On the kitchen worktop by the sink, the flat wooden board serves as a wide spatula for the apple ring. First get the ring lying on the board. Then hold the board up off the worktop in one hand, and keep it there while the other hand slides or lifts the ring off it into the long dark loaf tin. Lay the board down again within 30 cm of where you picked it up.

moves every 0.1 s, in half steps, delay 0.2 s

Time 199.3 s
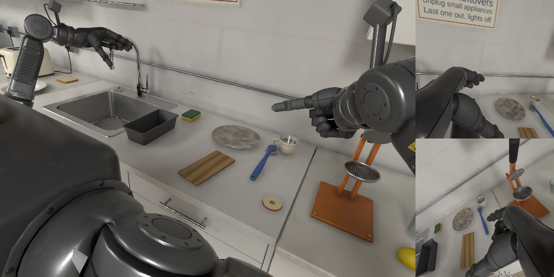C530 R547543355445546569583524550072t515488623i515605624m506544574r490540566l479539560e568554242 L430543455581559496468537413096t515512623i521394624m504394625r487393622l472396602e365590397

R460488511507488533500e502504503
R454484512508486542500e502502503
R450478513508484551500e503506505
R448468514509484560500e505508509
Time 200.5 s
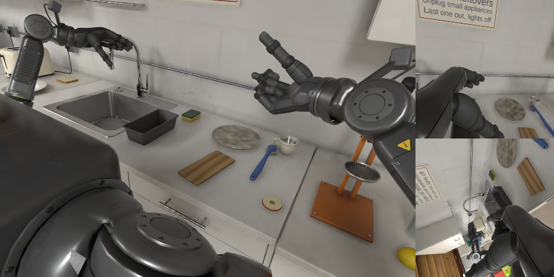C530 R527521363431452554504572570072t515488623i515605624m506544574r490540566l479539560e570559249 L430543455581559496468537413096t515512623i521394624m504394625r487393622l472396602e365590397

R574486545484506608500e505514525
R584512551477510610500e505512525
R591538554472512608500
R588564553467514604500
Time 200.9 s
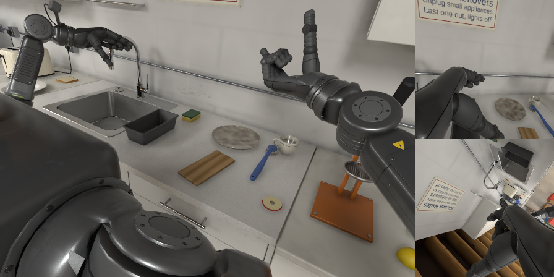C530 R540513371481422559455561565072t515488623i515605624m506544574r490540566l479539560e571561254 L430543455581559496468537413096t515512623i521394624m504394625r487393622l472396602e365590397

R580590551463516601500e503512521
R567612545459518597500e502510524 L501498497
R551630538454518593500e502510524
R534638527452518585500e503506521
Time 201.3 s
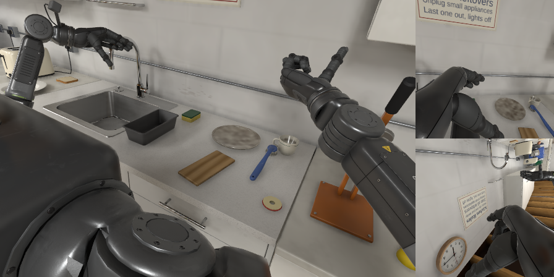C530 R560526383539444573427529561072t515488623i515605624m506544574r490540566l479539560e572563258 L430543455581559496468537413096t515512623i521394624m504394625r487393622l472396602e365590397

R517642513451516579500e501504522
R501640502449516573500
R486632492450516565500
R477622483451514560500
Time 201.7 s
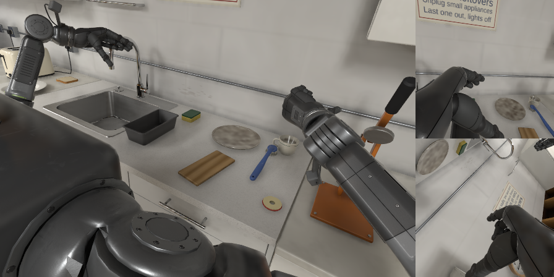C530 R569556389566503575425503566072t515488623i515605624m506544574r490540566l479539560e572565263 L430543455581559496468537413096t515512623i521394624m504394625r487393622l472396602e365590397

R471608477455512551500
R469592474459510544500
R467578470464508537500
R470562471468506532500
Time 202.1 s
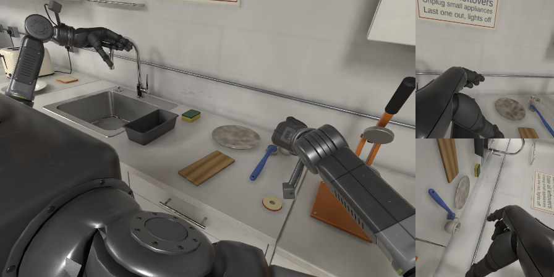C530 R565583386561553559432496573072t515488623i515605624m506544574r490540566l479539560e572567266 L430543455581559496468537413096t515512623i521394624m504394625r487393622l472396602e365590397

R473548474473504525500e501494511
R479532480479504516500
R487520485487502510500
R493508492494502506500
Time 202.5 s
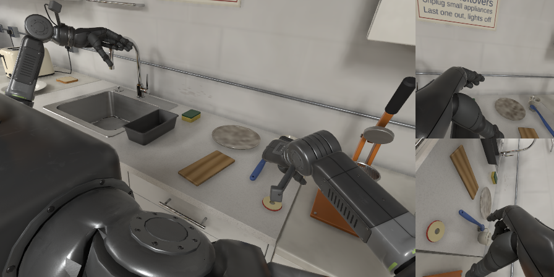C530 R558598380548577541436498577072t515488623i515605624m506544574r490540566l479539560e572567269 L430543455581559496468537413096t515512623i521394624m504394625r487393622l472396602e365590397

R498502497
hold
hold
R501498497
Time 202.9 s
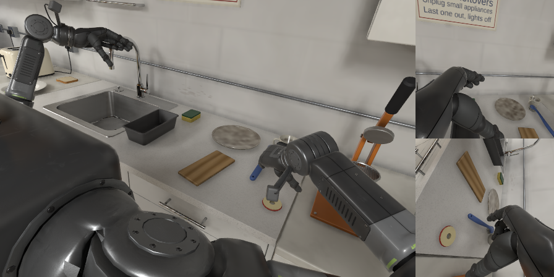C530 R556601378545582536438500578072t515488623i515605624m506544574r490540566l479539560e573567269 L430543455581559496468537413096t515512623i521394624m504394625r487393622l472396602e365590397

Ri500498501
R502502499499500503500t500506502i500488502
R502508503496500505500t500511502i500484501
R505518509492500509500t500511501
R510530513487500517500t500511500i500497500
R515540519482500522500t500503500i500495500r500501500l500500499
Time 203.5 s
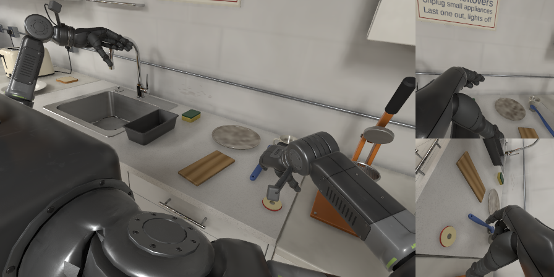C530 R557602378544583535438500578061t515493624i515594626m506544574r490540566l479539560e573567270 L430543455581559496468537413096t515512623i521394624m504394625r487393622l472396602e365590397

R517546522482500524500t500517501i501480499m500500497r500501498l500500498
R517548525480500525500t500502499i500500499m501500500r500501500l500501500
R518550524480500525500t500508500i500496501m500500499r500500499l500500499
R517548522480500525500t501516498i501490498m500500498r500500498l500501498
